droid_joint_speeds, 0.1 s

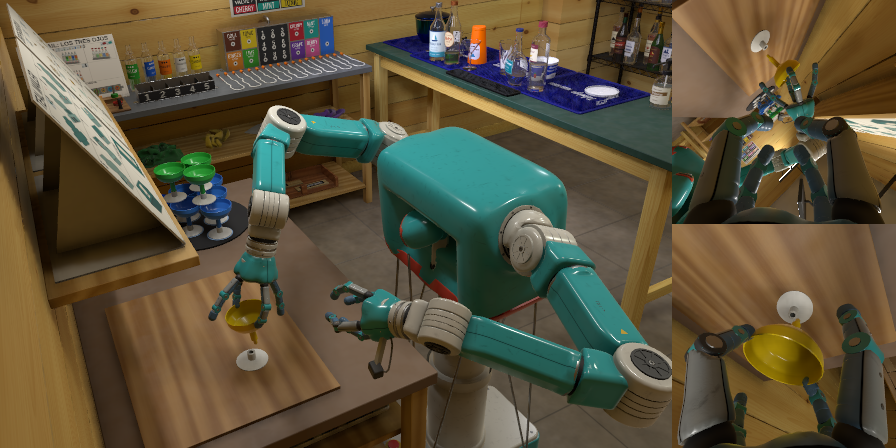R joints 116 24 -94 74 100 -64 -26, 560 39 129, 35 14 -93, -17 98 8, 75, tips 0 -48 123, 75 0 122, 0 40 123, -76 0 121. L joints 28 80 -10 124 -56 36 56, 440 214 210, 39 -88 -28, 91 41 -2, 36, tips 0 24 123, 25 0 123, 0 -25 123, -25 0 123. Torso joints 319. Base. Camera 802 993 871, -37 -79 -49, -89 45 -5

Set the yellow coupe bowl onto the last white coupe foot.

[0.06, -0.04, -0.12, 0.13, -0.27, 0.08, 0.20, 0.53, 0.000, 0.000, 0.000, 0.000, 0.000, 0.000, 0.000, 0.000, 0.000, 0.000, 0.000, 0.000, 0.00, 0.00, 0.00, 0.00, 0.00, 0.00, 0.00, 0.71, 0.000, 0.000, 0.000, 0.000, 0.000, 0.000, 0.000, 0.000, 0.000, 0.000, 0.000, 0.000, 0.000, 0.000, 0.000, 0.00]
